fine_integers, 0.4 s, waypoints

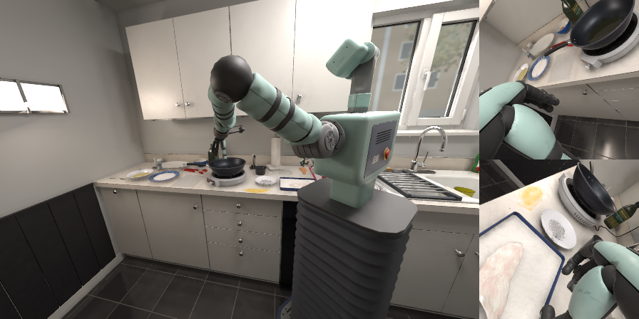R 373 -315 127, 1 0 -100, 80 61 1, 29, tips 13 11 91, 13 68 92, 5 37 62. L 396 361 332, 0 0 -100, -100 0 0, 81, tips 13 10 103, 18 -89 104, 3 -89 105. Base. Camera -273 699 527, 80 -54 -28, -57 -82 -5
37301,-31467,12704,13897,28074,72,2870,1305,1089,9070,1290,6760,9159,548,3677,6243,39614,36129,33234,22236,-22192,-32,8060,1278,1031,10332,1779,-8900,10427,344,-8949,10526,0,0,0

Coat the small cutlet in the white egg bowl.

36940,-31064,11871,7678,29730,-687,2870,1326,1019,9052,1288,6803,9141,548,3707,6233,39638,36125,33238,22232,-22188,-38,8060,1278,1031,10332,1779,-8900,10427,344,-8949,10526,1,-4,0
